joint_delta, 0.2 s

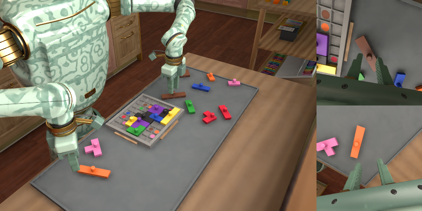R joints 120 66 -112 118 -116 99 -32, 445 -315 916, 0 0 -100, 78 -62 0, 34. L joints 96 48 -95 119 114 -101 -74, 437 192 855, -1 0 -100, -6 100 0, 30. Torso joints 247. Base. Camera 929 -578 1491, -47 63 -62, 82 57 -3

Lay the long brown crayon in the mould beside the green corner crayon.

L479499498492474512490496 B500500500
